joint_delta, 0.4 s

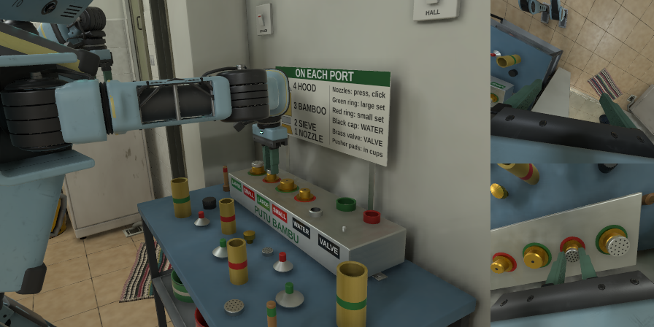R joints 114 22 -97 65 -88 83 -123, 622 -163 120, 0 -1 -100, 24 97 -1, 25. L joints 141 66 -85 124 -65 107 -117, 362 300 347, 0 1 -100, 0 100 1, 110. Torso joints 424. Base. Camera -90 -898 463, 61 73 -30, 75 -66 -7

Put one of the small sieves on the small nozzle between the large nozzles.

R499499502495504501495518 B500500500
